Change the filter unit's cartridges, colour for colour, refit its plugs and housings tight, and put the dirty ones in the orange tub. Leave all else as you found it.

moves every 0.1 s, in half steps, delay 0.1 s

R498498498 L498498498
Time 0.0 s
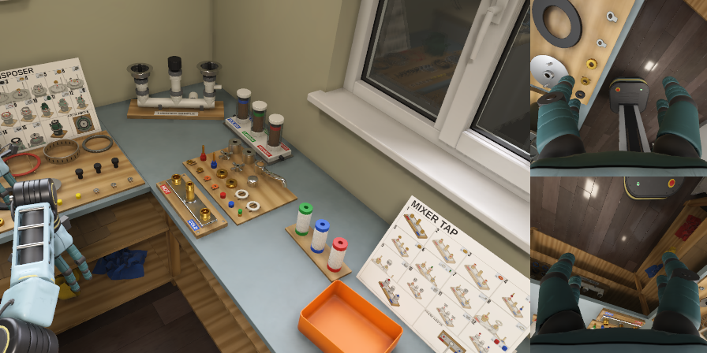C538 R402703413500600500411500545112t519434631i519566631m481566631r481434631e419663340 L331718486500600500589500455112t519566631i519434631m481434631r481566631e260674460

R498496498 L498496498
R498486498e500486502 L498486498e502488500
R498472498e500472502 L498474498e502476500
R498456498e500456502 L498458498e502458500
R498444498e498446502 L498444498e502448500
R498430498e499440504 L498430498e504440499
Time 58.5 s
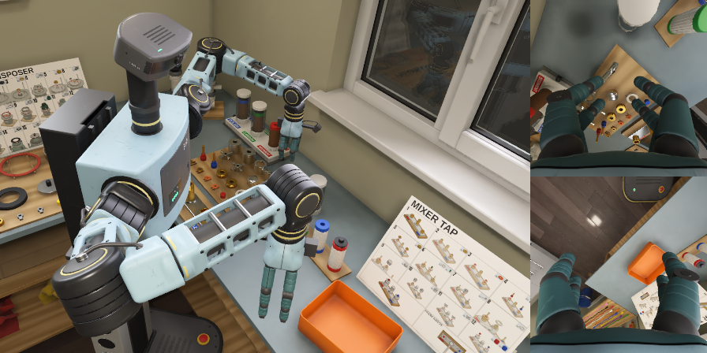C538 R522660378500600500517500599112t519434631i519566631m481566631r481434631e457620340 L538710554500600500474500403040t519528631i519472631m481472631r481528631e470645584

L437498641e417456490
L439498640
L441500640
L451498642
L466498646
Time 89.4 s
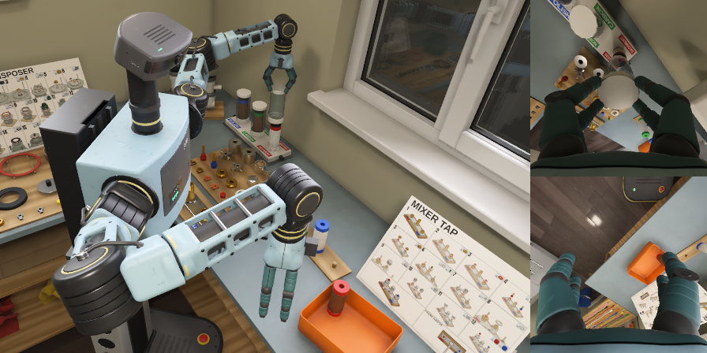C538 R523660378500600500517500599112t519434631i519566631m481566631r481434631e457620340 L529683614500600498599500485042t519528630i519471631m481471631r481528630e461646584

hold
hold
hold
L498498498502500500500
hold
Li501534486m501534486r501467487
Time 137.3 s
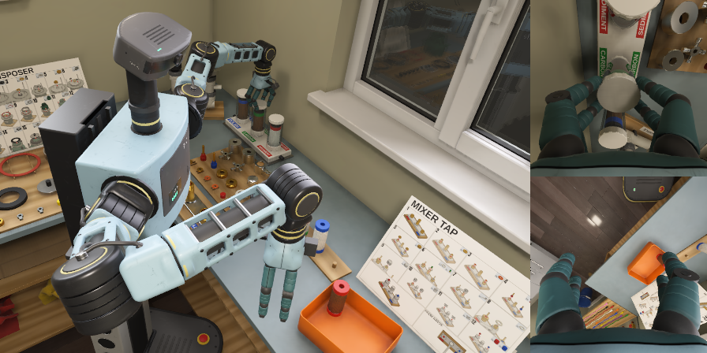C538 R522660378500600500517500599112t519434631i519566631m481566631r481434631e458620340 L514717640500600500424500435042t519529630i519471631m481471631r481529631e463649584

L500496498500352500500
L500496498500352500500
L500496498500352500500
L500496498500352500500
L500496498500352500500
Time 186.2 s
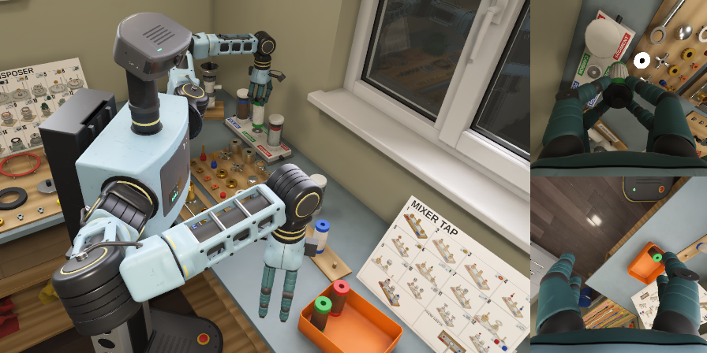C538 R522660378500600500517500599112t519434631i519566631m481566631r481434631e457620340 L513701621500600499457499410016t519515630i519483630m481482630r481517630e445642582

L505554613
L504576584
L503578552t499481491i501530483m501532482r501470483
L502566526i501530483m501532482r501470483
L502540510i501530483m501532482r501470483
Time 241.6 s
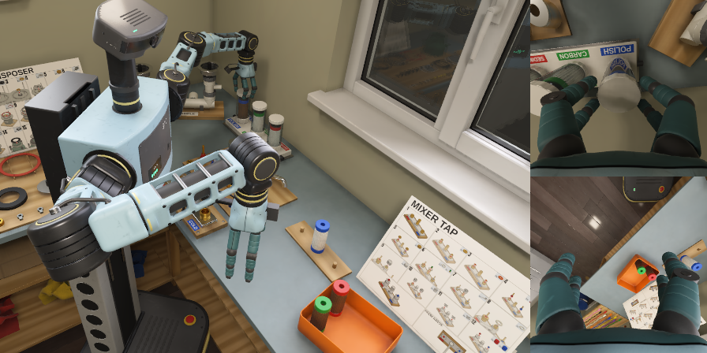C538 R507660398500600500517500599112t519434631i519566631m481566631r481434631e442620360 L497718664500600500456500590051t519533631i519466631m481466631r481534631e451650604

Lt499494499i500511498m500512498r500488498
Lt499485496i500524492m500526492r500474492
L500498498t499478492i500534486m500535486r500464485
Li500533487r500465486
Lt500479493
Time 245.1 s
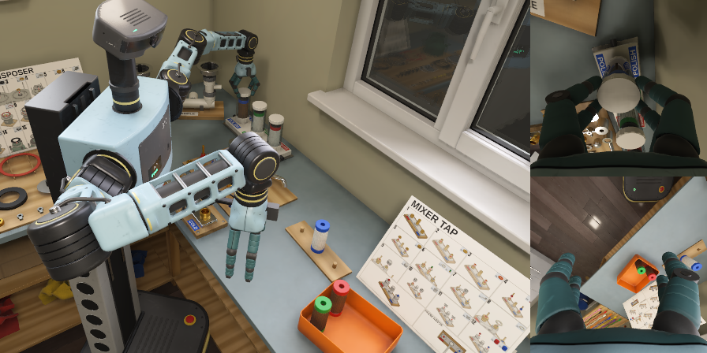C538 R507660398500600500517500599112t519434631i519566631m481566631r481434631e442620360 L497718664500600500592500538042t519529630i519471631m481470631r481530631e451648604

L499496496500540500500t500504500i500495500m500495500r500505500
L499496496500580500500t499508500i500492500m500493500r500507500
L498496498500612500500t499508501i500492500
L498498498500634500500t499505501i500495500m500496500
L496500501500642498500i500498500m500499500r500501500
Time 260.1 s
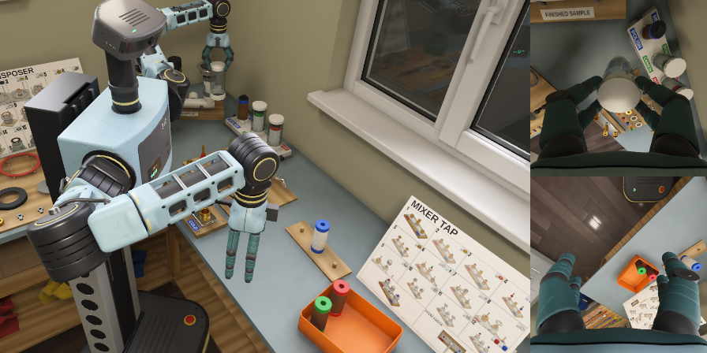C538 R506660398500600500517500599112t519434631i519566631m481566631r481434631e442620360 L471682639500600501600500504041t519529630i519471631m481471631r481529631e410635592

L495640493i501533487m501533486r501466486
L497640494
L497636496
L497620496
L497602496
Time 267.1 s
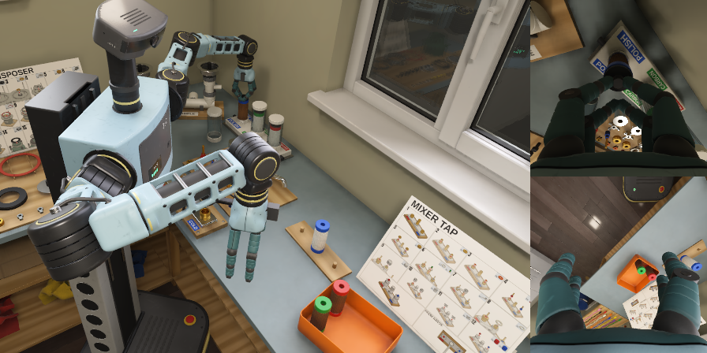C538 R507660398500600500517500599112t519434631i519566631m481566631r481434631e442620360 L497721660500600500599500485010t518512630i519487630m481495630r481505630e445650604

L495464497t500480490i500531482m500527481r500473481
L495468497t500479489i500532481m500528480r500472480
Lt500482491i500529484m500525483r500474483
Lt500488495i500521490m500517490r500482490
Lt500492497i500515494m500512494r500488494
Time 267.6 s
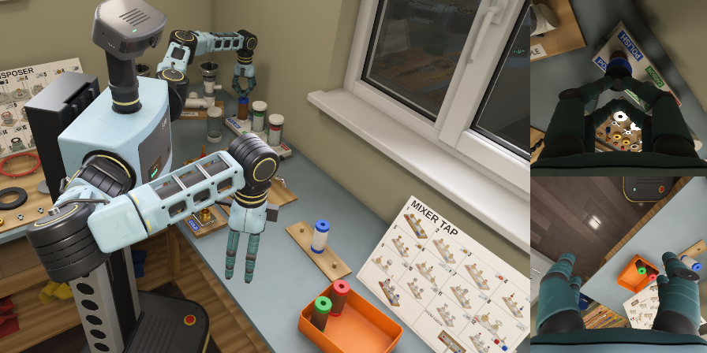C538 R506660398500600500517500599112t519434631i519566631m481566631r481434631e441620360 L496716659500600500599500485010t518512630i519486631m481495630r481505630e444649604

hold
hold
hold
hold
L498482498
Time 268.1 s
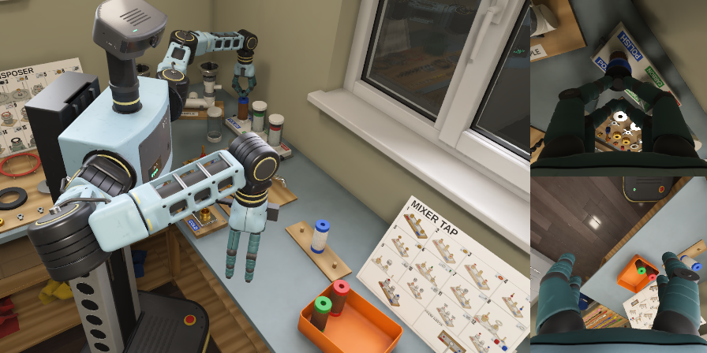C538 R507660398500600500517500599112t519434631i519566631m481566631r481434631e442620360 L496716659500600500599500485011t518512630i519486631m481494630r481505630e444649604

L499462496
L504430485500504500500
L508408466500508500500e477490498
L520402438500516500500t500490496i500517492m500515492r500486492e467492495
L531414408500524500500t500487495i500521490m500518490r500483490
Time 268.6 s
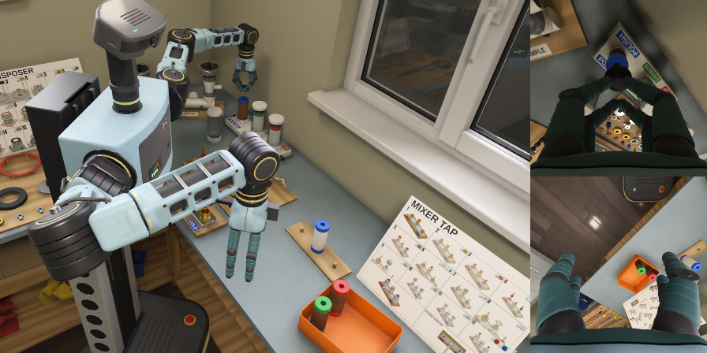C538 R507660398500600500517500599112t519434631i519566631m481566631r481434631e442620360 L497707658500600500599500483011t518512630i519486631m481494630r481505630e442648604

L541440383500532500500t500485494i500524488m500521488r500479488
L547466368500536500500t500483492i500527486m500524485r500477485
L549484360498538500500t500481490i500530483m500526482r500474482
L551492356498540500500t500479489i500532480m500529480r500471480
L550496354498540500500t500480489r500472480
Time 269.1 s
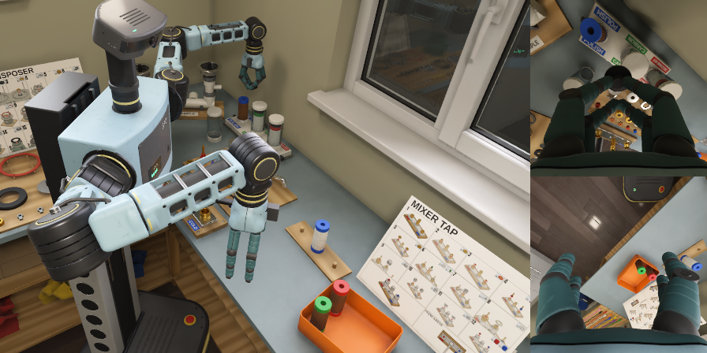C538 R507660398500600500517500599112t519434631i519566631m481566631r481434631e442620360 L505696637500600501593500464010t518512630i519486631m481495630r481505630e436647604

L550498354498540500500
L550500354498540498500
L552500353496540499500e541512505
L552500353496540501500
L552500353498540500500
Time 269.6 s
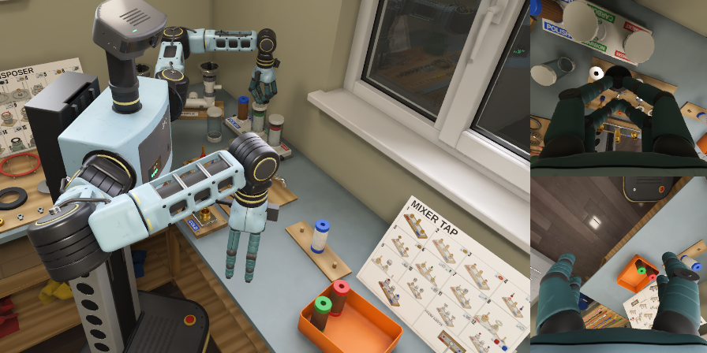C538 R507660398500600500517500599112t519434631i519566631m481566631r481434631e442620360 L516696609500600501580501441009t518511630i519486630m481495630r481505630e439647604

L550500354498540500500
L550500354498540500500
L550498354498540500500
L551498356498540500500
L553498355498540498500
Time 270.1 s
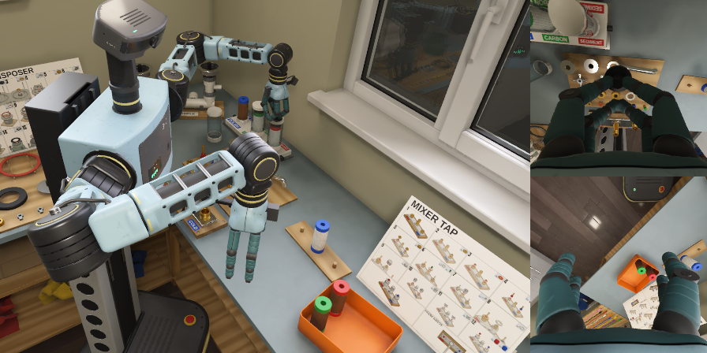C538 R507660398500600500517500599112t519434631i519566631m481566631r481434631e442620360 L526696581500600501562501421009t518511630i519486630m481495630r481505630e454649604

L551500356498540498500
L551500356498540498500
L551500356498538500500e619514447
L551498356498538500500
L551498357500538498500
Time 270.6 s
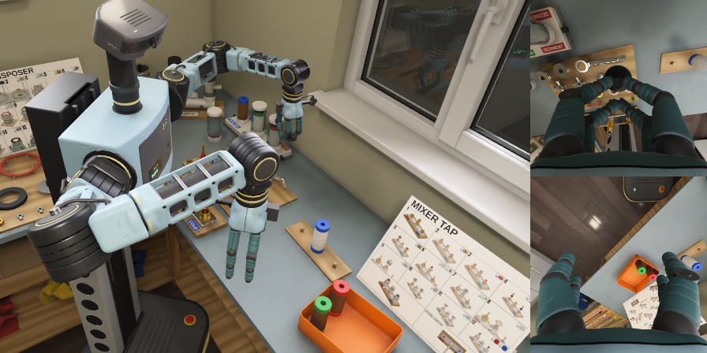C538 R507660398500600500517500599112t519434631i519566631m481566631r481434631e441620360 L537696553500600500538501408009t518511630i519486630m481495630r481505630e476653598

L551498357500540498500
L551500357500540498500
L551500357500540498500e596500398
L551500357498540498500
L551506359498538498500
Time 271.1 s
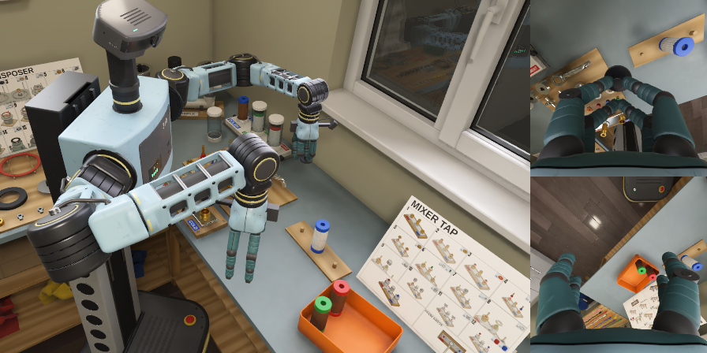C538 R507660398500600500517500599112t519434631i519566631m481566631r481434631e441620360 L547696525499600501512501401009t518511630i519486631m481495630r481505630e498655581

L550516362498538498500
L545542373500536498500
L541568385500532498500
L532596413500524498500
L522608439499518496500
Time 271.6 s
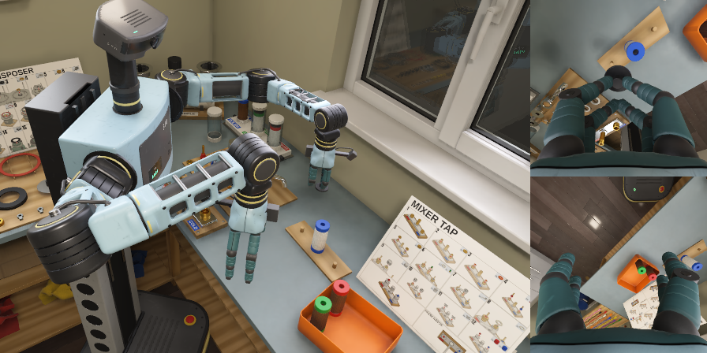C538 R507660398500600500517500599112t519434631i519566631m481566631r481434631e441620360 L557701498499600501487501401009t518511630i519486631m481495630r481505630e511656558

L513600467
L506580487
L502550498498502498500
hold
Lt500486494i500526486m500522487r500478487
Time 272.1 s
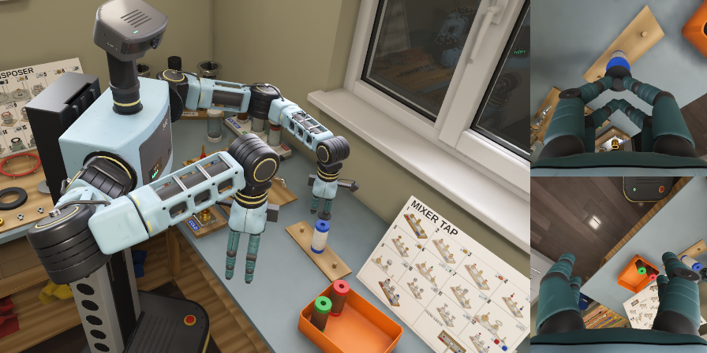C538 R507660398500600500517500599112t519434631i519566631m481566631r481434631e441620360 L560719490500600501479501402009t518511630i519486631m481495630r481505630e513663550

Lt500492497i500517492m500513493r500487493
Lt500493498i500516493m500512494r500488494
Lt500492497
hold
hold
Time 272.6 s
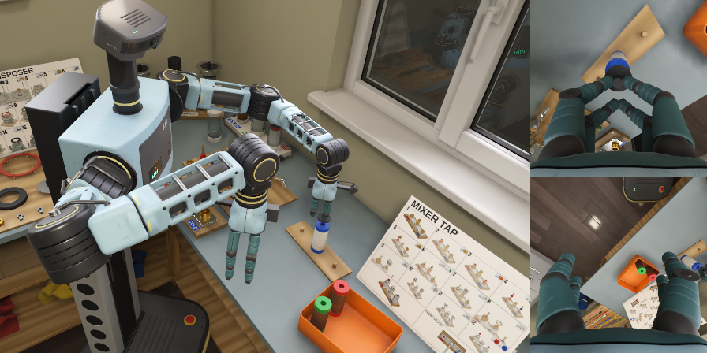C538 R507660398500600500517500599112t519434631i519566631m481566631r481434631e441620360 L560720490500600500479500402011t518513631i519486631m481495630r481506630e513664550

L499498504
hold
L497500505
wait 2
L498498502
L498498502
hold
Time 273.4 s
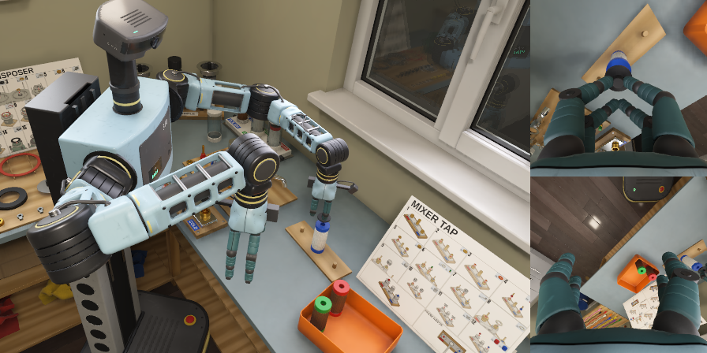C538 R507660398500600500517500599112t519434631i519566631m481566631r481434631e441620360 L560720490500600500479500402011t518513631i519486631m481495630r481506630e512664550

L498502502
L500510500e501500494
L500518500e501500494
L500524500
L498526500
L498526502
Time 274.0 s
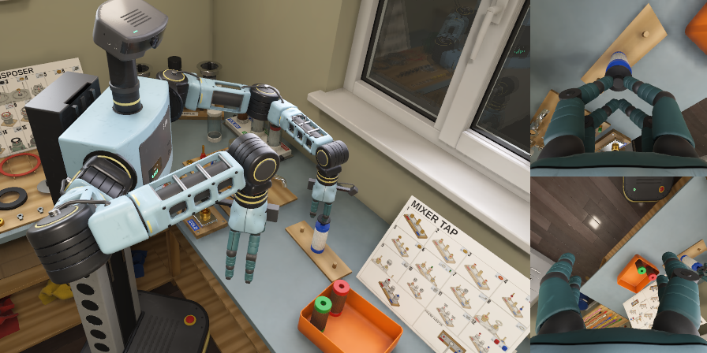C538 R507660398500600500517500599112t519434631i519566631m481566631r481434631e441620360 L561722490500600500479500402011t518513631i519486631m481495630r481506630e512664550

L498526502
L498524502
L498528502t500488495i500519491m500516491r500484491
L498534502t500486494i500522489m500519489r500481489
L498534502t500484492i500525487m500522486r500478486
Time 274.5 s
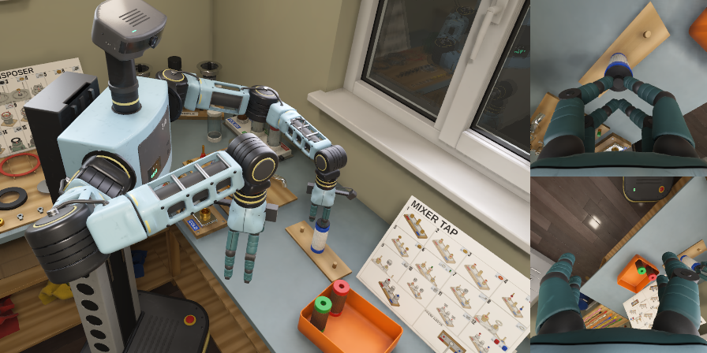C538 R506660398500600500517500599112t519434631i519566631m481566631r481434631e441620360 L561726490501600500479500402010t518513630i519487630m481495630r481505630e512666549

Lt500482491i500527486m500525484r500475484
Lt500480490i500530483m500527481r500473481
Lt500479490i500531482m500528480r500472480
hold
hold
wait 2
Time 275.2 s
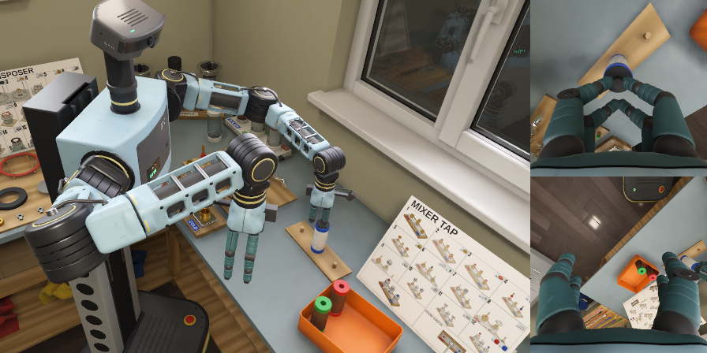C538 R506660398500600500517500599112t519434631i519566631m481566631r481434631e442620360 L561727490502600500479500402009t518511629i519487629m481495630r481505630e512666549

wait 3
L499514504
L499502504t500484493i500524488m500522486r500478486
L499500504t500495498i500509497m500508496r500492496
L499498504t500501500i500499500m500499500r500501500
L496496503t500503500i500497500m500497500r500503500
L496492503t500505500i500495500m500495500r500505500
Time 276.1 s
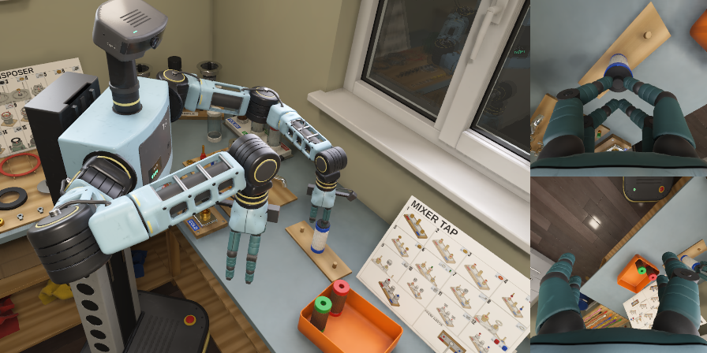C538 R507661397500600500517500599112t519434631i519566631m481566631r481434631e442620360 L561727490501600500479500402011t518513629i519486630m481494630r481506630e512666549

L496480503t500516501i500484501m500481501r500519501
L496460503t500516501i500484501m500481501r500519501
L494432511t500509501i500491501
L490408522i500498501m500492500r500508500
L479404554e491460554
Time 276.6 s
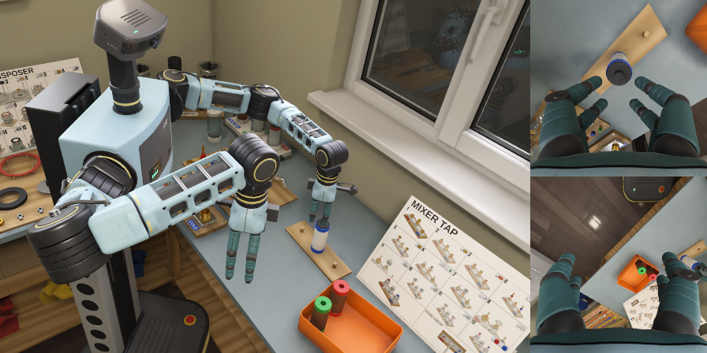C538 R507660398500600500517500599112t519434631i519566631m481566631r481434631e441620360 L561720491500600500479500402042t518529631i519471631m481475631r481525631e512664550

L468416585m500498500e478464583
L457444615e463472606
L449470630
L447488641
L445496643
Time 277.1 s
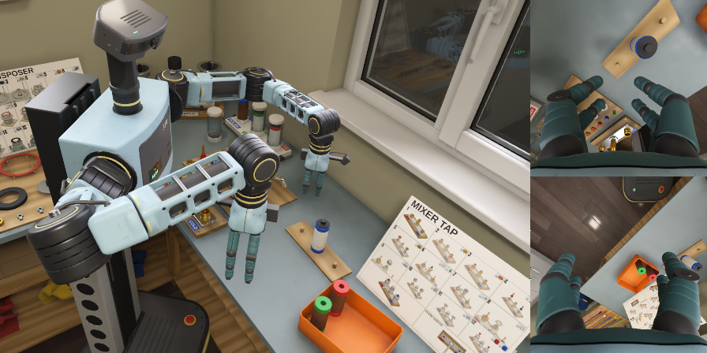C538 R506660398500600500517500599112t519434631i519566631m481566631r481434631e441621360 L554707508501600500479500402040t518528631i519472631m481472631r481528631e507658567

L445498643
L443500644
L445500643
L445500643
L445500643
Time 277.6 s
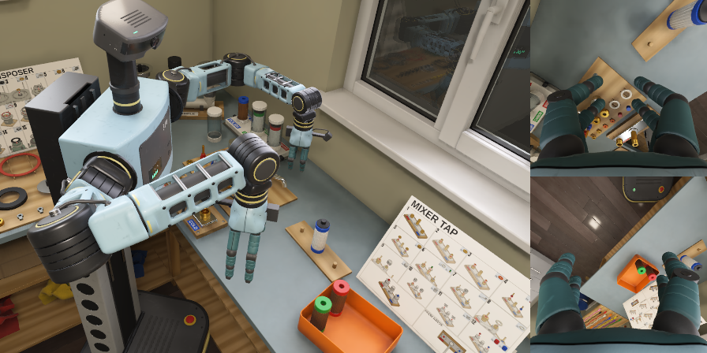C538 R507660398500600500517500599112t519434631i519566631m481566631r481434631e441621360 L544707536501600499479500402040t518528631i519472631m481472631r481528631e491657588

L445500641
L443500642
L443500642
L445500641
L445500641
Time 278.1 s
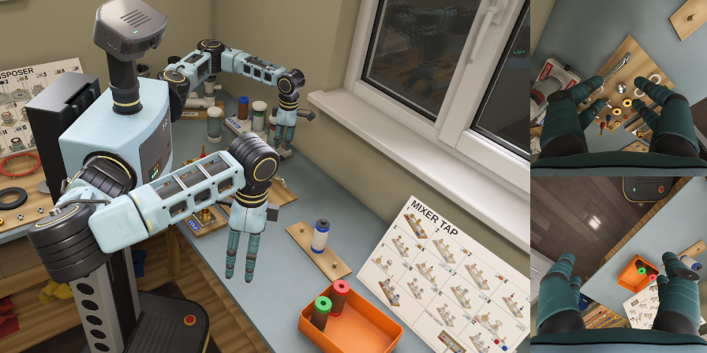C538 R507660398500600500517500599112t519434631i519566631m481566631r481434631e441621360 L534707564500600499479499402040t518528631i519472631m481472631r481528631e468653601

L446498639
L447498641
L446498639e422484505
L445498641
L444500639
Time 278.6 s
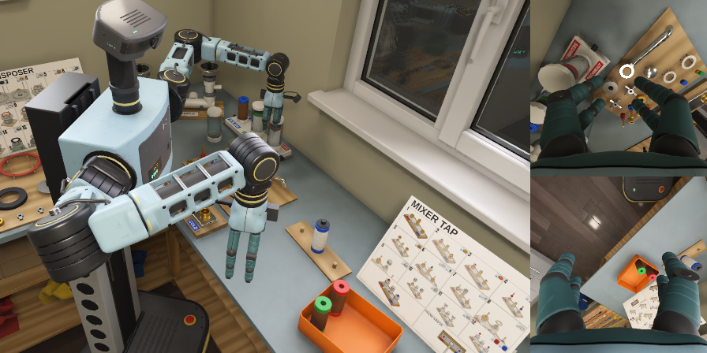C538 R507660398500600500517500599112t519434631i519566631m481566631r481434631e441620360 L525707589500600499479499402040t518528631i519472631m481472631r481528631e449648604

L444500639
L444500639
L444498639
L444498639
L446498639e492502499
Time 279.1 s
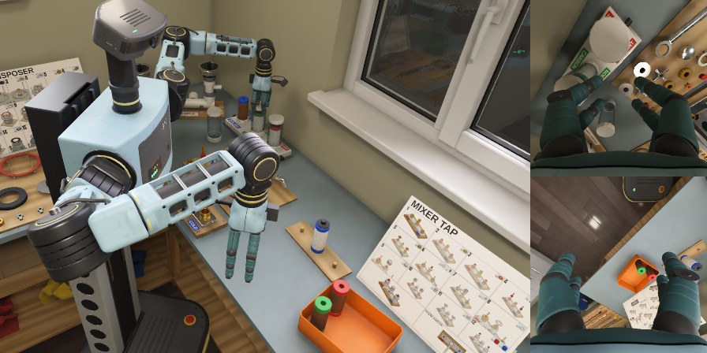C538 R507660398500600500517500599112t519434631i519566631m481566631r481434631e442620360 L514707617500600499479499402040t518528631i519472631m481472631r481528631e439646604

L446498639e500508500
L446500639
L446500639
L448506637
L454526621
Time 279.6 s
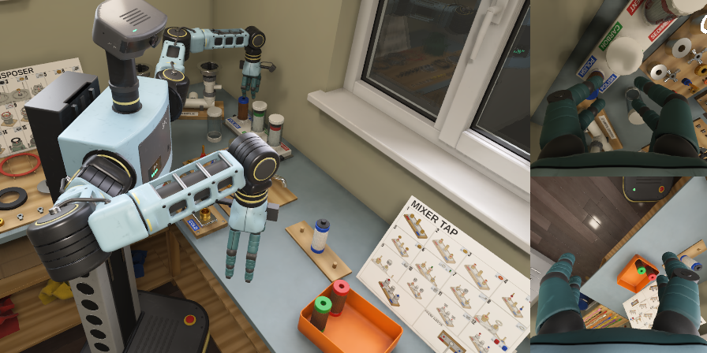C538 R507660398500600500517500599112t519434631i519566631m481566631r481434631e442620360 L503707648500600499479499402040t518528631i519472631m481472631r481528631e440647604

L460548600
L473558566
L484554537
L494538515
hold
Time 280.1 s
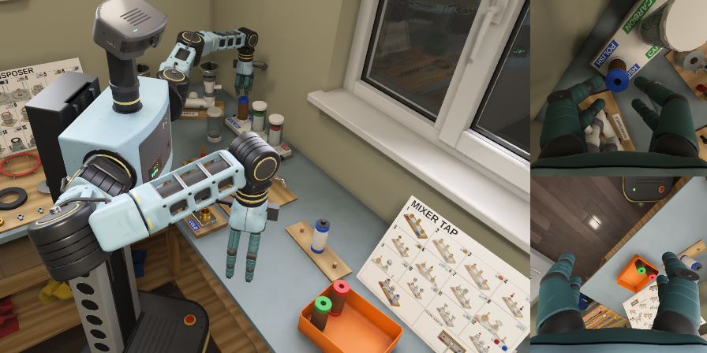C538 R507660398500600500517500599112t519434631i519566631m481566631r481434631e442620360 L497715663500600499479499402040t518528631i519472631m481472631r481528631e450650604

hold
hold
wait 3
L497498496
L499498494
hold
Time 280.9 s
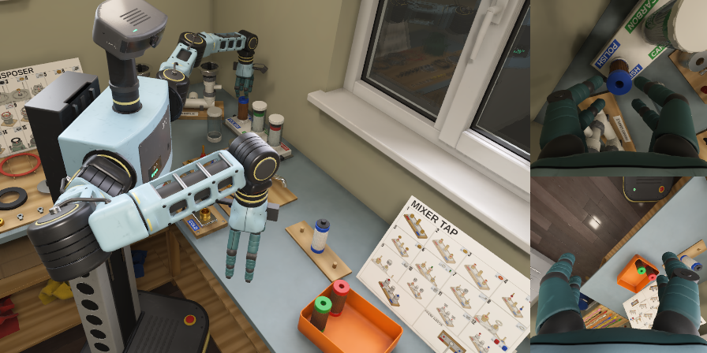C538 R507660398500600500517500599112t519434631i519566631m481566631r481434631e442620360 L497718664500600500479500402040t518528631i519472631m481472631r481528631e451650604

hold
hold
hold
L497508496
L499520496
L499530496
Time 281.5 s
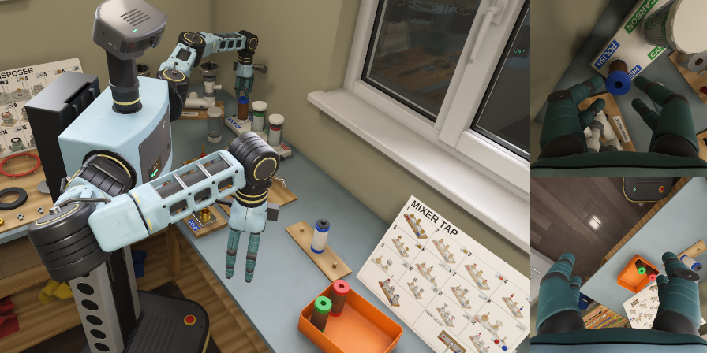C538 R507660398500600500517500599112t519434631i519566631m481566631r481434631e442620360 L497718664500600500479500402040t518528631i519472631m481472631r481528631e450650604

L499536496t500495500i500507500m500506500r500494500
L497534496t500489500i500513500m500512500r500488500
L498530498t500489500i500513500m500512500r500488500
L498520498t500489500i500511500r500489500
Lt500497499i500509497m500509497r500492497
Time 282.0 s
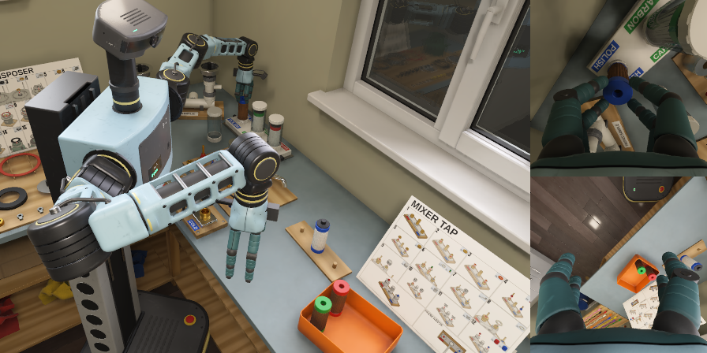C538 R507660398500600500517500599112t519434631i519566631m481566631r481434631e442620360 L497724663500600500479500402024t518519631i519480632m481478632r481521631e452651604

Li500510495m500512495r500490495
Lt500498497i500512494m500515494r500489495
Lt500496498i500512495
Lt500495498i500512496m500515495r500486495
L498504498t500494498i500512496m500515495r500484495
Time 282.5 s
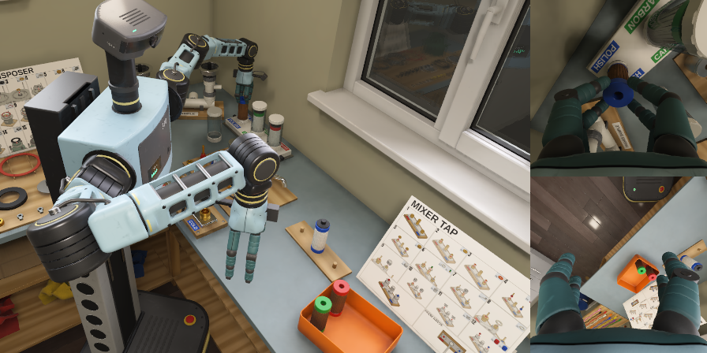C538 R507660398500600500517500599112t519434631i519566631m481566631r481434631e442620360 L497725663500600500479500402021t518519630i519482630m481479631r481520631e453652604

L498494498t500493498i500514495m500517495r500483494
L498484498t500492498i500515495m500518494r500482494
L498470498t500492497i500516494m500519493r500481493
L497456496t500491497i500517493m500520492r500479492
L497432494t500490496i500518492m500521491r500477490
L497410494t500489496i500519492m500523491r500476490
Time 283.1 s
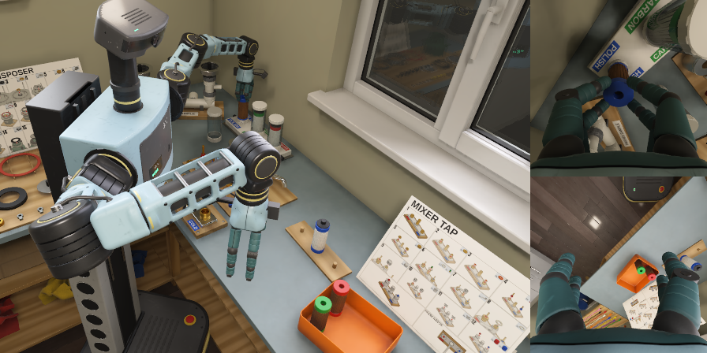C538 R507660399500600500517500599112t519434631i519566631m481566631r481434631e442620360 L497723664500600500479500402019t519518630i519483630m481480631r481521631e451651604

L495378495i500520491m500524490r500475489
L497364494t499489496i500521490
L500362488t499489495i500522489m500525488r500474488
L506366473t499488495i500523489m500527488r500472488
L512380441500502500500i500524488m500528487r500471487e469488497
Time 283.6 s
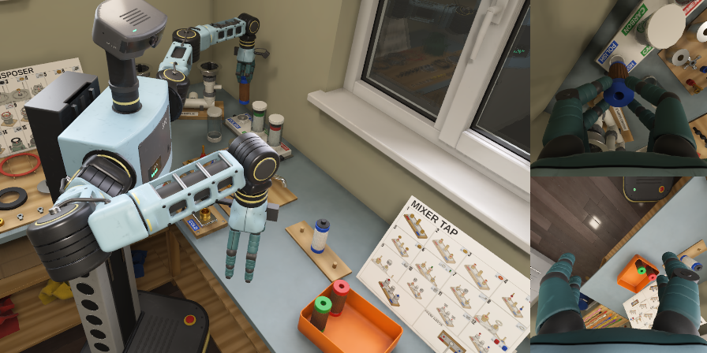C538 R507660398500600500517500599112t519434631i519566631m481566631r481434631e442620360 L498699662500600500479500402015t519515629i519484629m481480630r481521631e448647604

L519398408t499487495i500525488m500529487r500470486
L526430380500504500500t499487494i500526487m500530486r500469485
L530460363500504500500t499486494i500527486m500531485r500468484
L532482355498506500500t499485493i500527485m500532484r500467483
L533494350498506500500
